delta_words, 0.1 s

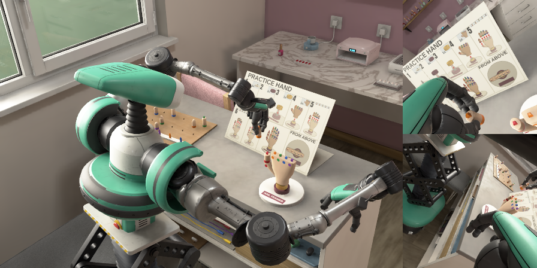R 337 862 913, 1 100 1, -70 0 71, 65, tips 15 7 124, 24 87 126, 7 87 125, -10 41 66, -21 39 60. L 163 822 1348, 0 100 1, -57 1 -82, 11, tips 15 -32 124, 24 -58 125, 6 -58 125, -10 -43 56, -22 -41 51. Base. Camera 1037, -3 52 85, 100 5 0

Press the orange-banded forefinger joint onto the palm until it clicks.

R right 0 open 1t500500500i500500500m500500500l500501499 L right 32 up 4 near 44 tipaway 0 close 11t501489496i499505499m500506498r500500500l500500500 B500500500
